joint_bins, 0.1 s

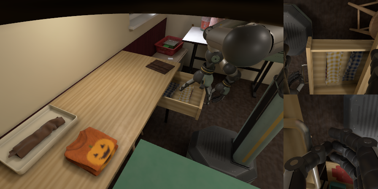R joints 59 0 -135 112 -70 -59 31, 215 -55 679, 28 0 -96, -96 0 -28, 0, tips 0 -6 144, 23 5 146, 0 8 147, -23 4 146. L joints 99 62 -116 144 -74 -20 -12, 343 262 914, 15 0 -99, 99 -1 15, 126, tips 0 76 145, 23 -74 147, 0 -74 146, -23 -74 146. Torso joints 764. Base. Camera 331 966 1446, 32 -70 -64, -91 -42 1

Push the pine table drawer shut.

128 127 128 127 125 126 130 0 128 128 128 128 128 128 128 128 128 128 128 128 128 128 128 128 128 128 128 255 128 128 128 128 128 128 128 128 128 128 128 128 128 128 128 128
